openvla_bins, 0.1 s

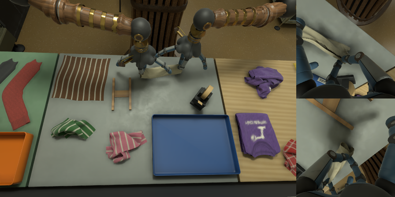R -25 -158 853, 2 35 94, 17 -92 34, 0, tips 0 3 169, 139 0 161, -1 20 179, -140 0 160. L 180 -196 884, -15 43 89, 16 -88 45, 0, tips 0 -5 168, 140 0 161, 1 -19 181, -140 0 161. Base. Camera 800, 7 -37 -93

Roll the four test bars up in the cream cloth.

128 127 130 127 129 128 0 128 128 128 128 128 128 128 128 128 128 128 128 128 125 133 126 128 128 0 128 128 128 128 128 128 128 128 128 128 128 128 128 128 128
